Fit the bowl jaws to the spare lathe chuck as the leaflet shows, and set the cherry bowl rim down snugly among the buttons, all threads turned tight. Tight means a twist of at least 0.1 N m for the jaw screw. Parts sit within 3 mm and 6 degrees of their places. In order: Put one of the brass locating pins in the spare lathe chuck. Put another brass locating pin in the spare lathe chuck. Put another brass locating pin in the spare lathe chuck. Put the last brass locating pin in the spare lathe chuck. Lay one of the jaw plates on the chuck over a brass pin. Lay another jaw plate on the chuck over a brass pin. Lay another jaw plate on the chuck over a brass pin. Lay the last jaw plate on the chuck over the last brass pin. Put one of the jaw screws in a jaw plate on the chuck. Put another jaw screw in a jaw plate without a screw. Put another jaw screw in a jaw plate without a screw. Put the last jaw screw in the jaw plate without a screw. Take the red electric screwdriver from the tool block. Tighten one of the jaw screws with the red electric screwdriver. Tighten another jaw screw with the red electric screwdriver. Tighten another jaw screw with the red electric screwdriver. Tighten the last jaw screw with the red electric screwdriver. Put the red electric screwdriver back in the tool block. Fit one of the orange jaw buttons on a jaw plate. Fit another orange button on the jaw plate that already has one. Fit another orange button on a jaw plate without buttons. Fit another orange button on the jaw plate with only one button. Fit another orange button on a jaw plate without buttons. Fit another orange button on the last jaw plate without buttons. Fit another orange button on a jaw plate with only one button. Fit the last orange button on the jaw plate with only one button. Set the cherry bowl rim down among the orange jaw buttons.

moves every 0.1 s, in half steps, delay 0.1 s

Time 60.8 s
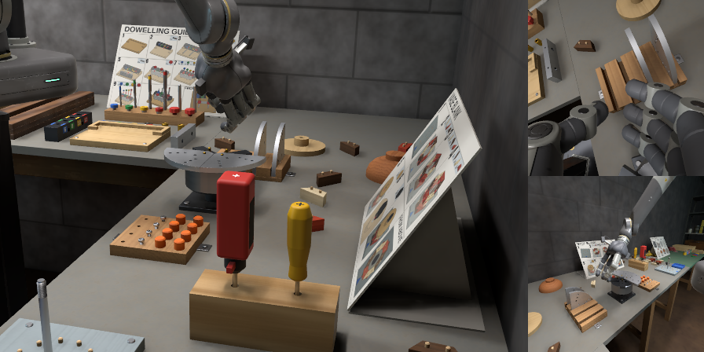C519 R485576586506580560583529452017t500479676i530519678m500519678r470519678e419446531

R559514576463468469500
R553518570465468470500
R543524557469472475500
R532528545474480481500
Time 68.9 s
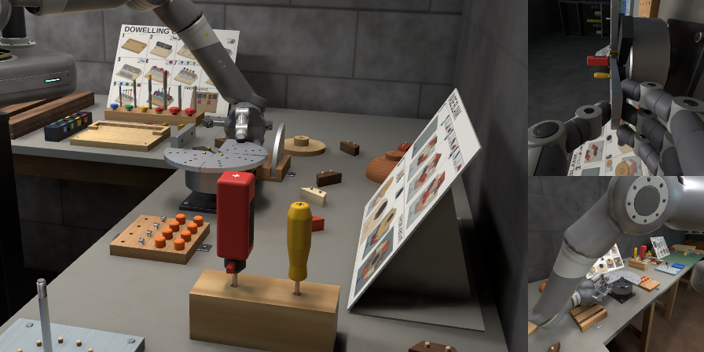C519 R491591572498505400503600505005t500485676i530512678m500513678r470512677e432513618

R502500497
Rr500497499
hold
hold
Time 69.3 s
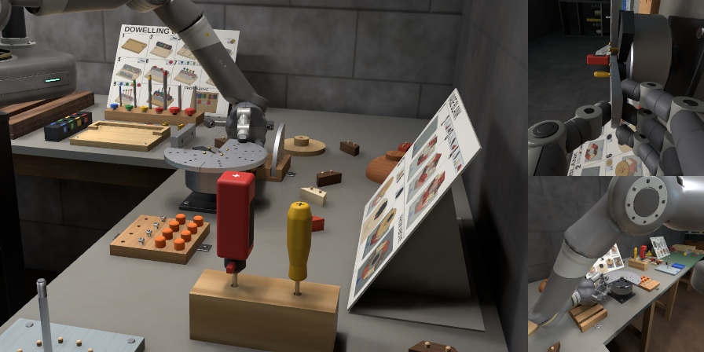C519 R491591572499505400503600505005t500485675i530512678m500513678r470511677e433513618

R498500499
Rt500506498i500497499m500496499r500498499
Rt500502500i500499500m500498500r500499500
Rt500499500i500501500m500501500r500501500
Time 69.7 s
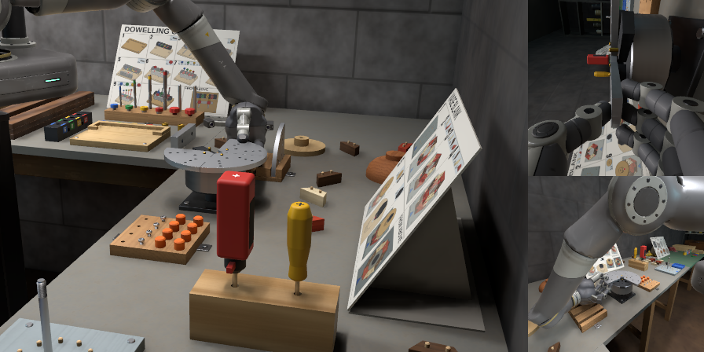C519 R491591572499505400503600505006t500484676i530512678m500513679r470512677e432513618

Rt500498500i500502500m500502500r500502500
Rt500497500i500503500m500504500r500504500
Rt500496500i500505500m500505500r500505500
Rt500494500i500506500m500506500r500506501
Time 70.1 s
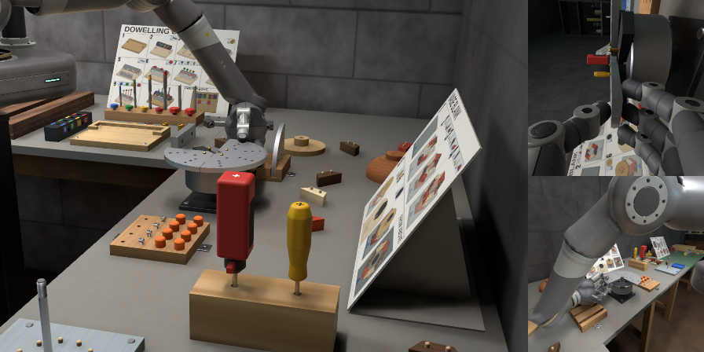C519 R491591572499505400503600505011t500482676i530515678m500516679r470514677e432513618

Rt500496500i500505500r500505501
Rr500504501
Ri500502500
R499500502
R499498512500498500500
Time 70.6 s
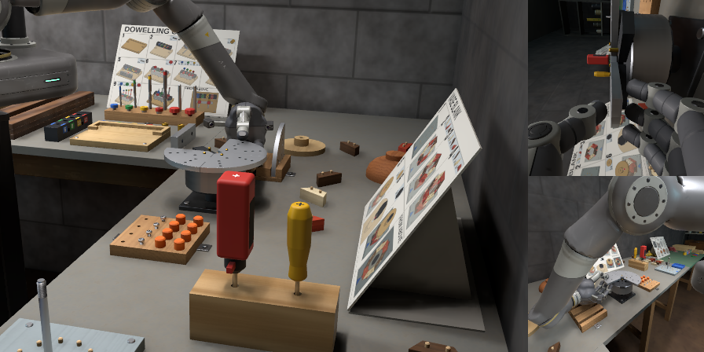C519 R491591572499505400503600505021t500477676i530521678m500521679r470520678e432513618

R498498523500496500500
R499498536501494498500
R499498543503494500500
R499496543508498496500
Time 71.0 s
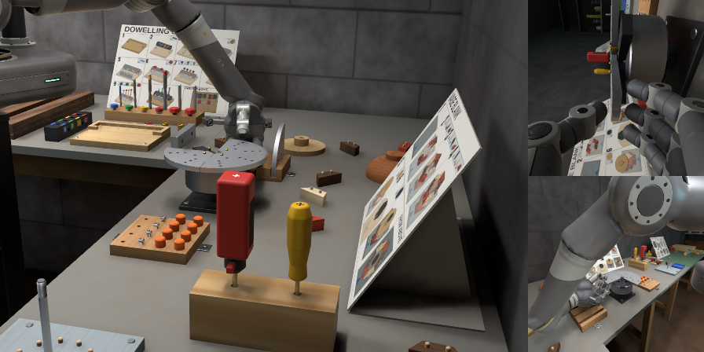C519 R491591578502506400503600506021t500477676i530521678m500521679r470520678e430513621

R498496540519504491500t500501500m500498500r500499500
R493498530533514484500i500498500
R493498520544522480500e528422451
R493496510549530476500t500501500
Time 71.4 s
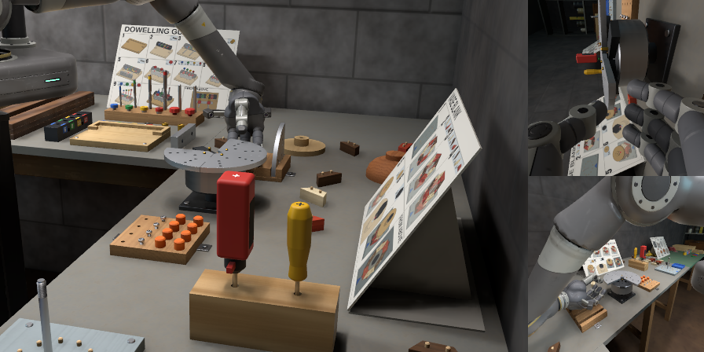C519 R490591586498524403513596523019t500478676i530520678m500520679r470520678e432503616

R494496505553538477500
R495496504555542478500
R498496503555544478500
R500496503554546480500
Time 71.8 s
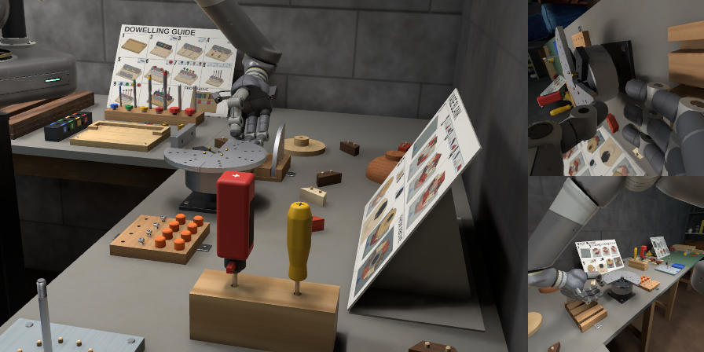C519 R488592588480561423540577551017t500479676i530519678m500519679r470519678e439484598

R503494502554548480500
R509490501554550480500
R514486505553550481500
R520484507553548481500
